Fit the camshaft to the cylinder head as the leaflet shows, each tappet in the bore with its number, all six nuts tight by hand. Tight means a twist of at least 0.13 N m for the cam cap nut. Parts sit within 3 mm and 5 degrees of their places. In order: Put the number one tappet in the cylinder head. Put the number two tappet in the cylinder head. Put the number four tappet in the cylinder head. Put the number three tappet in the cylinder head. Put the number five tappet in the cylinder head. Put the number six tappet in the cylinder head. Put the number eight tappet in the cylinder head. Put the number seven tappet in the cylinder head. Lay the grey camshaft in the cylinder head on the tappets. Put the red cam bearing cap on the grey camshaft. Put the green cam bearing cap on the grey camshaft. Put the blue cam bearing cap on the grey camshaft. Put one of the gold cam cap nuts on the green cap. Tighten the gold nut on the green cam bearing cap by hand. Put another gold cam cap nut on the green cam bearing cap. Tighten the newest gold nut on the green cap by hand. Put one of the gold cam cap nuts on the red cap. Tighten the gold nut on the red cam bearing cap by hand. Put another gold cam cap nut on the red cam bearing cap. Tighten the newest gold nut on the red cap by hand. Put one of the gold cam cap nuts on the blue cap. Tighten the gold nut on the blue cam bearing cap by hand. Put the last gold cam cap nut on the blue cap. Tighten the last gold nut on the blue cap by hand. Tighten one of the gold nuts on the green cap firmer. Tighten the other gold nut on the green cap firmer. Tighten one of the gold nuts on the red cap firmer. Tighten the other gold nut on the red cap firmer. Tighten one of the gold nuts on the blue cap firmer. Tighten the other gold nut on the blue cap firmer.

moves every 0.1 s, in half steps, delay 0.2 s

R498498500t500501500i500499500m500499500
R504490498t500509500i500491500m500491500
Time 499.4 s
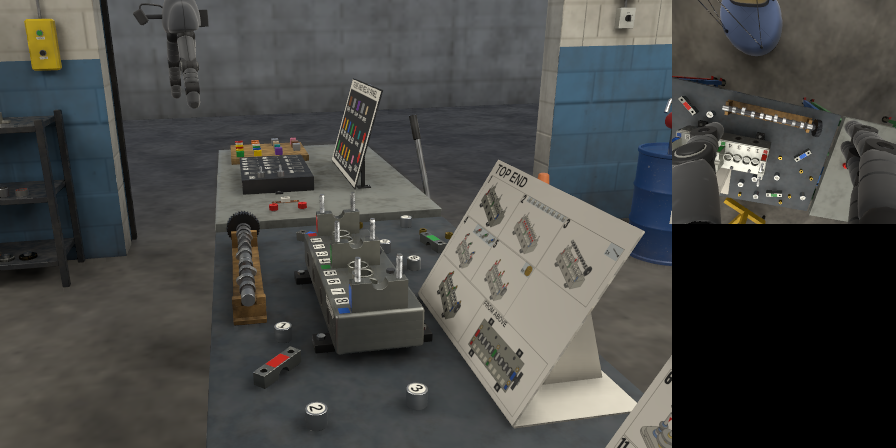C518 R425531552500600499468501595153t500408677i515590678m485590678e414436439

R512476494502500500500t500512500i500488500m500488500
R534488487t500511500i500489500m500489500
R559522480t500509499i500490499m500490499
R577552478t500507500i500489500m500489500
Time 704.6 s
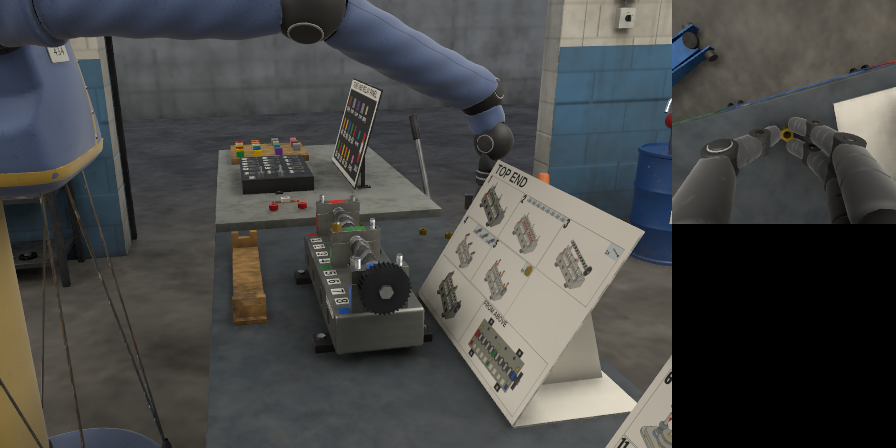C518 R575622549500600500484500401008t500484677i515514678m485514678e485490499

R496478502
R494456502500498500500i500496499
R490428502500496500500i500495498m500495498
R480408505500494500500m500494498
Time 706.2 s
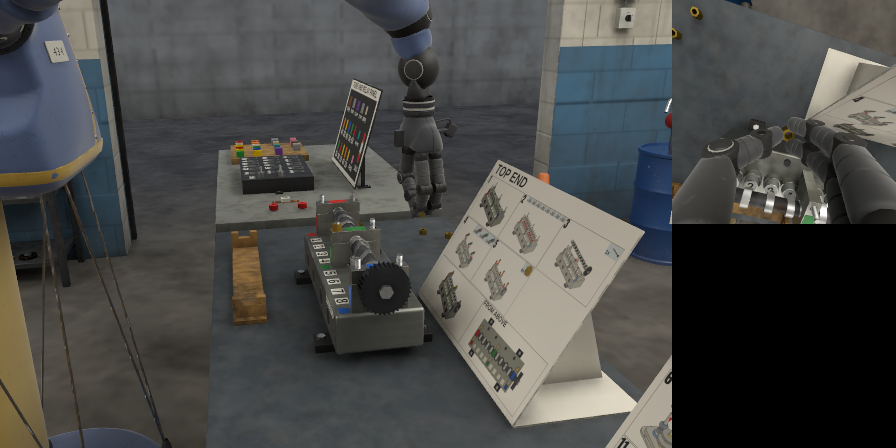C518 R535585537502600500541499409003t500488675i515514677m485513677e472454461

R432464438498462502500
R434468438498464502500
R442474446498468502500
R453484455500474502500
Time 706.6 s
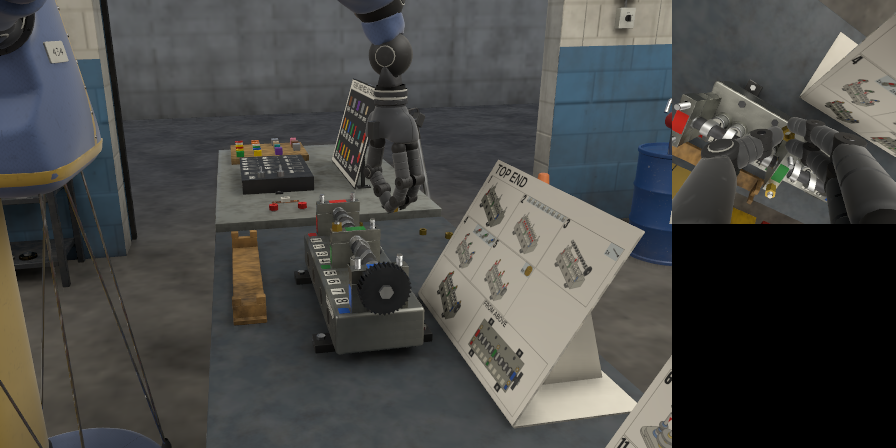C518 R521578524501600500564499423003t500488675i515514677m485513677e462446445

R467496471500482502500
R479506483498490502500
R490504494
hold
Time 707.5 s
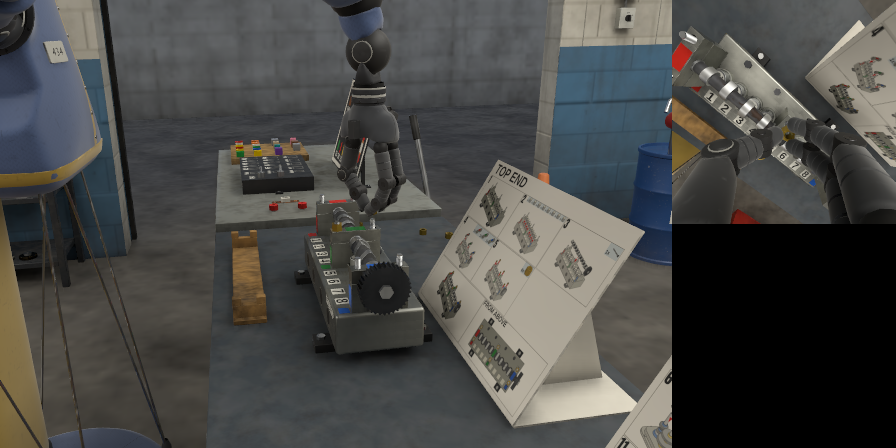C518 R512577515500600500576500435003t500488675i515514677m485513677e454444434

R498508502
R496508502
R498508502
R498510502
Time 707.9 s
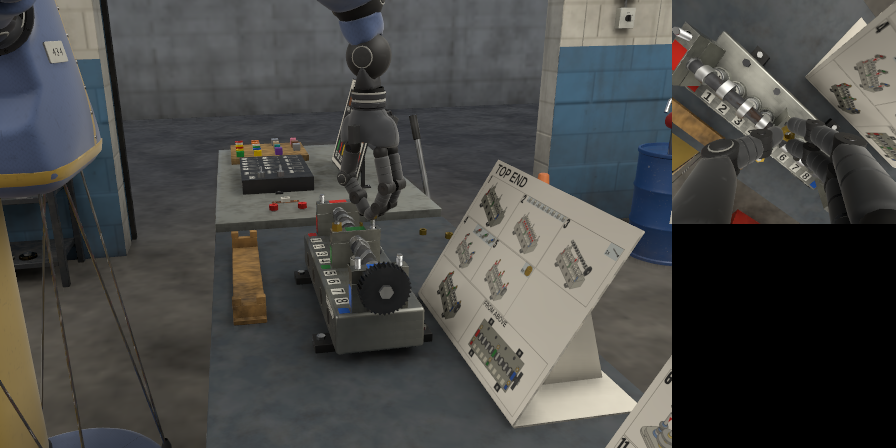C518 R512579514500600500576500435003t500488675i515514677m485513677e455445434

R498512500
R496510502
R496508502
R498506502
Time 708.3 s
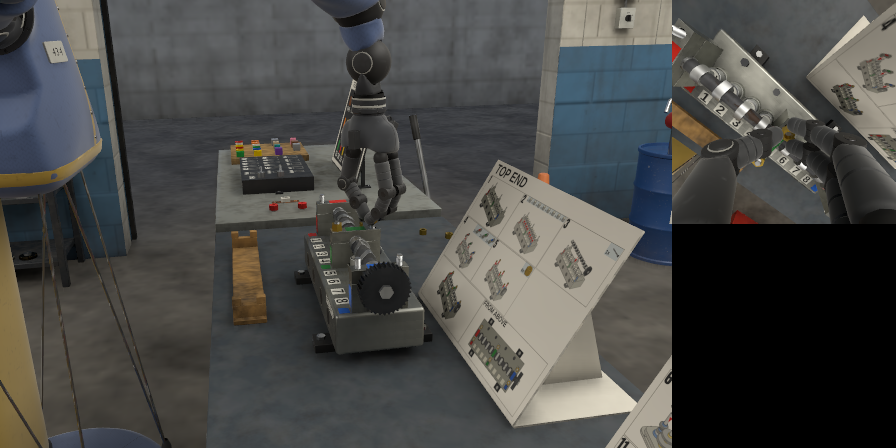C518 R512582514500600500576500435003t500487675i515513677m485513677e456447434

R496506500
R496506500
R498498502
hold
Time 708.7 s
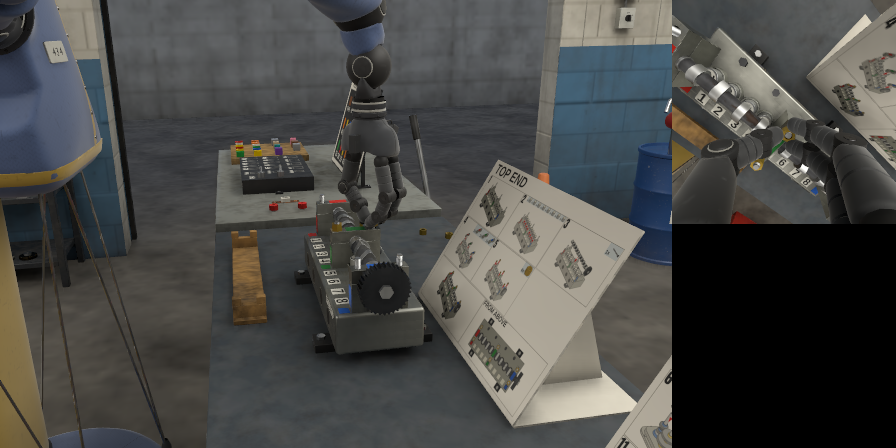C518 R512583514500600499576499435003t500488675i515513677m485513677e456447434

R498498502
hold
hold
R500496502500540500500
R502496502500580500500
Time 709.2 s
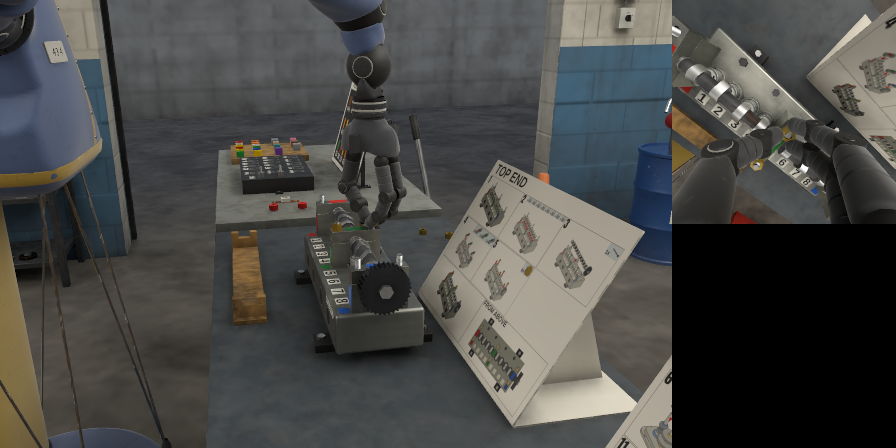C518 R512583514500600500576500435003t500488675i515513677m485513677e456447434

R502496502500598500500e502526488
R502496500502598500500
R500496500500598500500e500522488
R500496500500598500500
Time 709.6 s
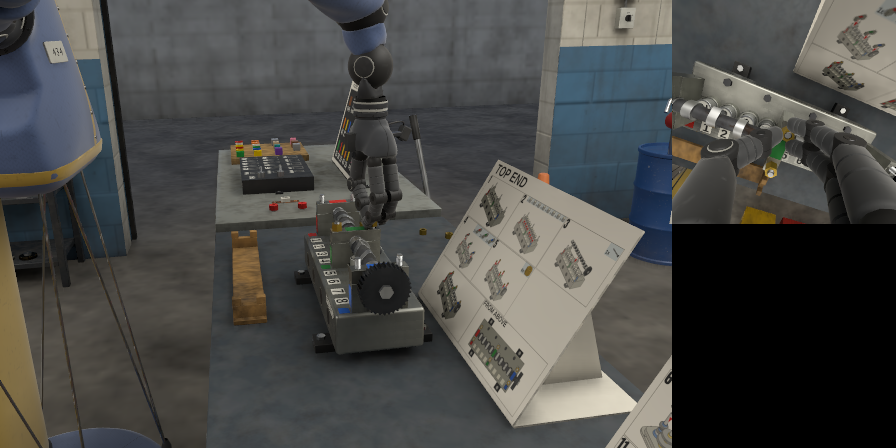C518 R513583515500600500539500408003t500487675i515513677m485513677e456451433

R500496500500598500500
R500496498500600500500e502524492
R500496498500600500500
R498496498500598500500
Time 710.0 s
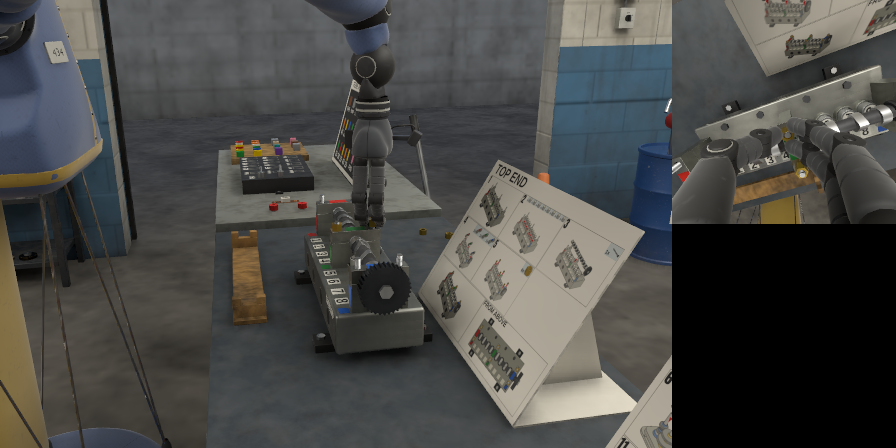C518 R514583515500600500469500405003t500487676i515513677m485512677e456456431

R498496496500598500500e500520492
R498496496500598500500i500498500m500497499
R498496496498598500500
R496496496500598500500e500518494
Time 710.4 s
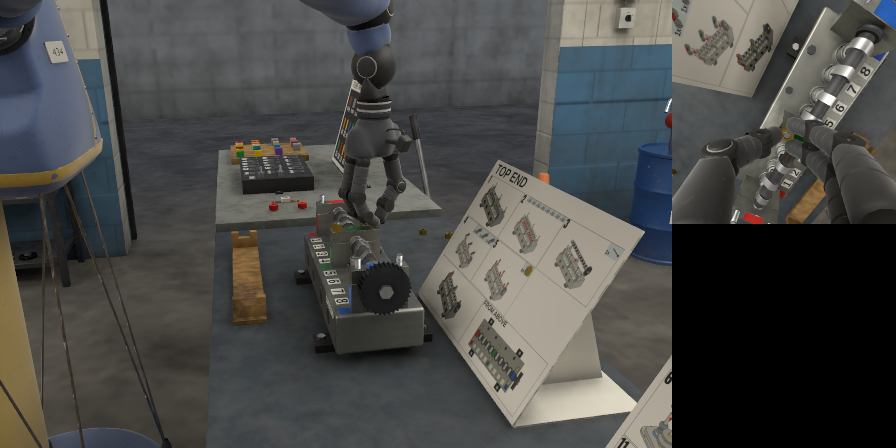C518 R514583514500600500414500450003t500486676i515512677m485512677e456460429

R496496496500598500500
R494496496500598500500
R494496498500598500500
R494496498500598500500e498520490
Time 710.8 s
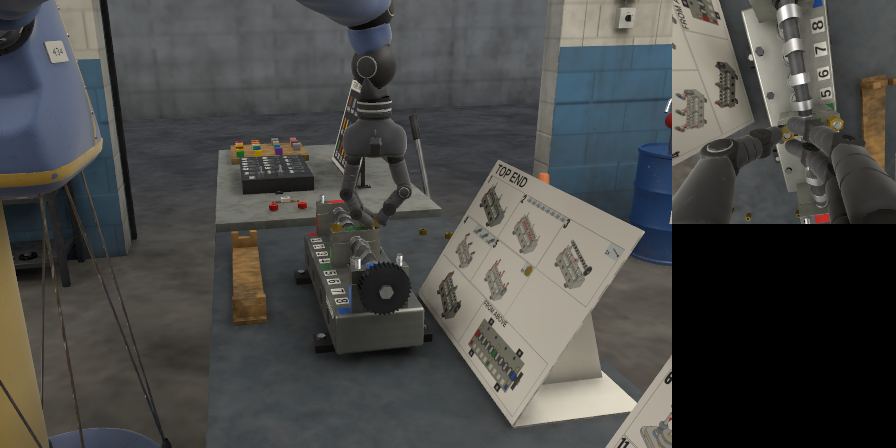C518 R514583513500600500402500519004t500487676i515513677m485512677e456463428

R494496498500598500500
R492496500500598500500e498516492
R492496500500598500500e498516492
R492496500500598500500e498516492
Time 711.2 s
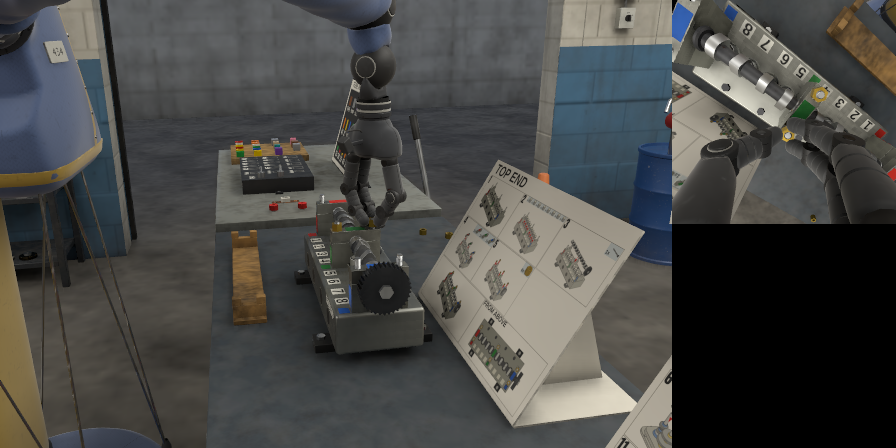C518 R514583513500600500439500579004t500487676i515513677m485513678e456467426

R494496502500598500500e500520494
R494494502502598500500i500496498m500495498
R494496502502598500500e498516494
R494496504500598500500
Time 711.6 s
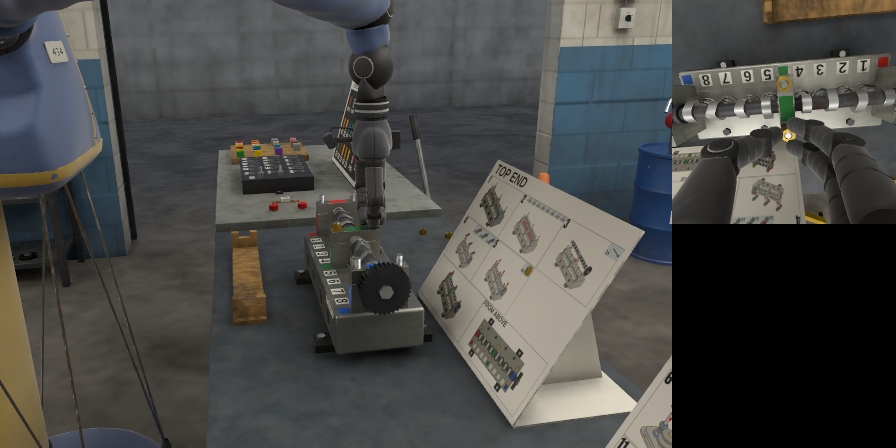C518 R513583512500600499506501600004t500487676i515513677m485513678e456470425

R496494504500598500500
R496494504502596500500e500512498
R496496504502592500500e500484504
R498496504500592500500e500484502
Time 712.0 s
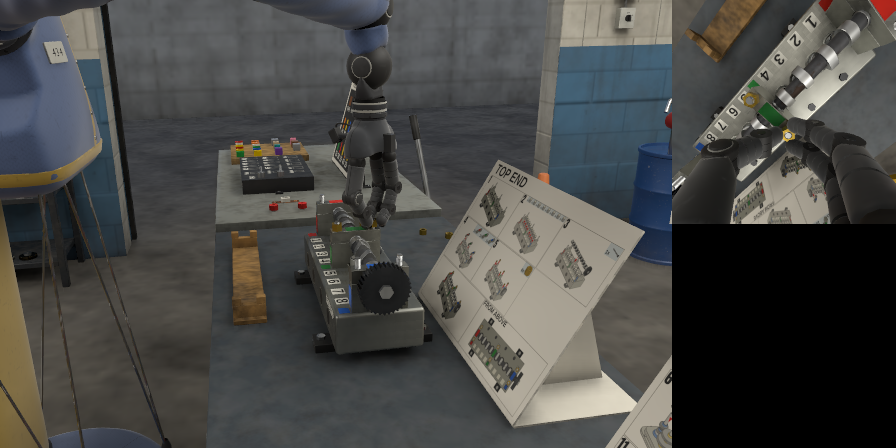C518 R512583513500600499571500571004t500487675i515513677m485513678e456473424

R498494504500596500500
R500494504500582500500t500504499i500498499m500497499e500504498
R502492502500546498500t500501500i500499500m500499500
Rt500499500i500501500m500501500e498486500
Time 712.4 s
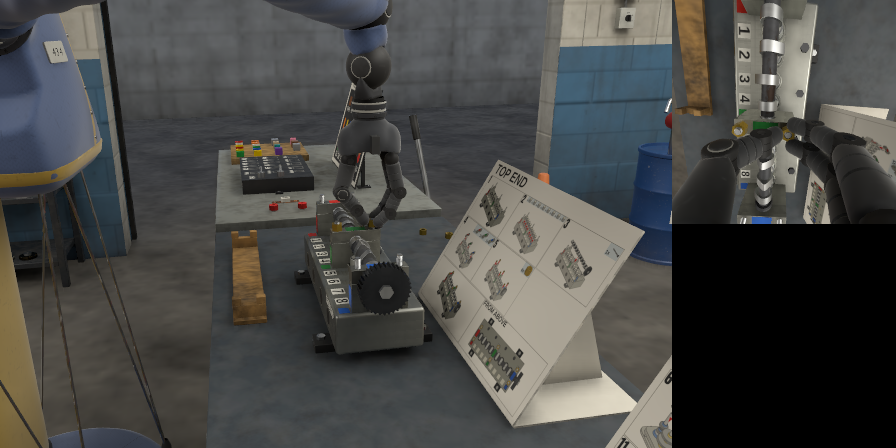C518 R512583514500600500600500510003t500487676i515513677m485513677e456472425

Rt500499499i500503500m500503500
Rt500498499i500505500m500505500
R498496500t500498499
Rt500498499i500504500
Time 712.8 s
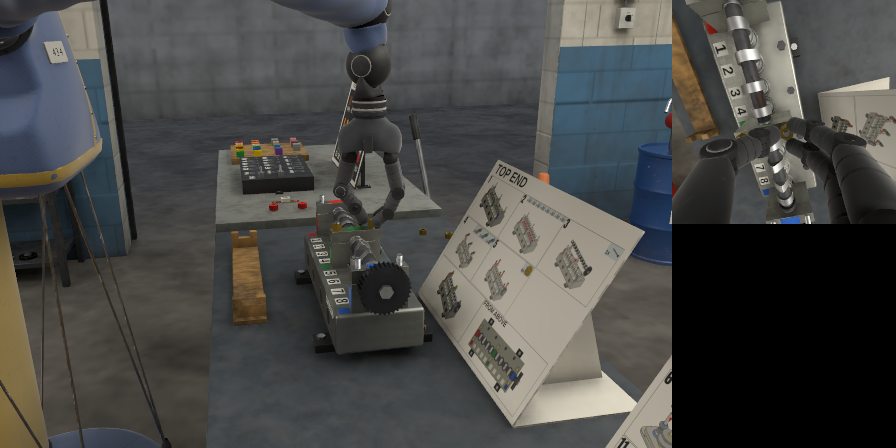C518 R512582514500600500599499489007t500484676i515514677m485513677e456470425

R498496502500500500500i500502500
R498496504500498500500t500498500m500501500
R496496502500468500500t500497501m500502500
R496496502500428500500i500500501e498494498
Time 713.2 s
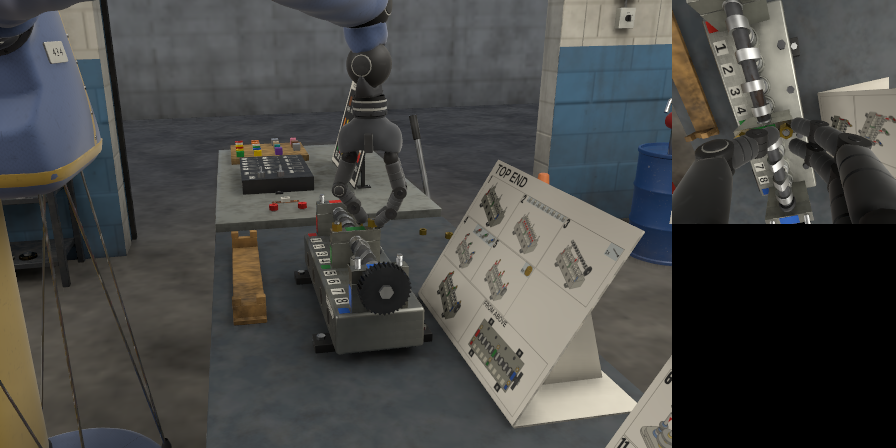C518 R513582513500600500599500489014t500482675i515519677m485518678e456469425

R498498500500406500500t500498501i500501501
R498496500500402500500e500488504
R498498500498402500500
R500496500498402500500e500486504
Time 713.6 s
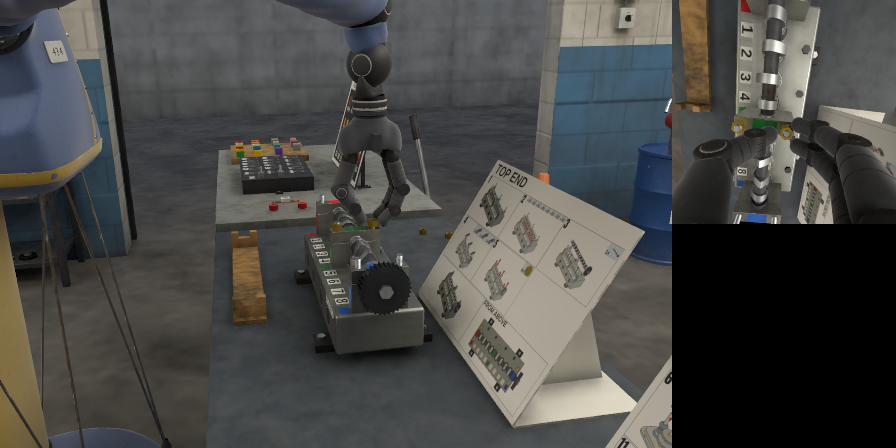C518 R512582513500600500595500532017t500480676i515519678m485519678e456468425

R500496502500402500500
R500496502500402500500e500484504
R500498500498402500500
R500496502500402498500
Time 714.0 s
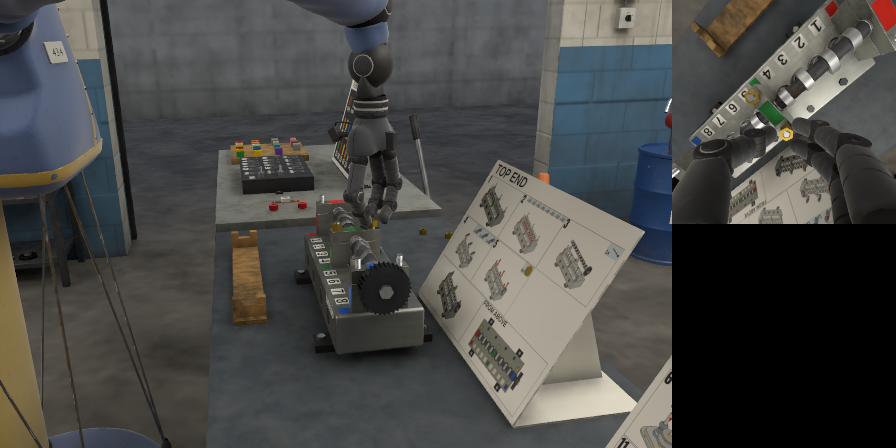C518 R513582513500600500550500586018t500479676i515519678m485519678e455465426

R500496502500402498500e498488502
R500496502500402498500
R500496502498402500500e502482510
R500498504498402500500
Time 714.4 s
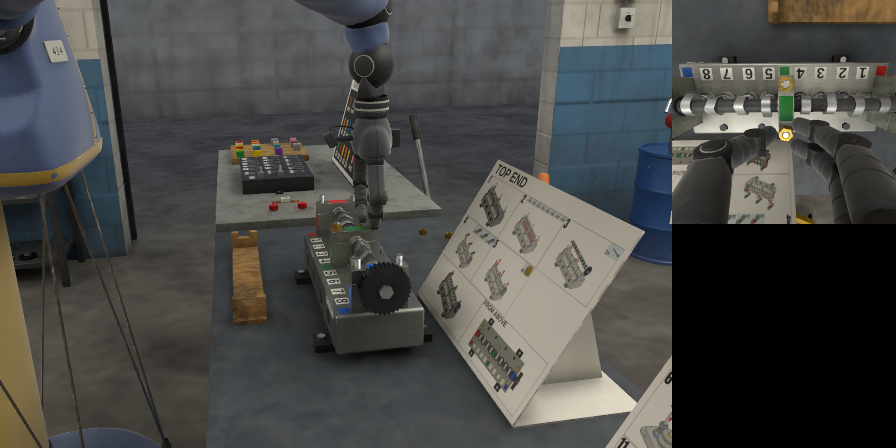C518 R513582513500600500481500598018t500479676i515519678m485519678e455461427

R500496504498402500500e502482510
R498498504500402500500
R498496504500402498500e500482508
R498496504500402498500
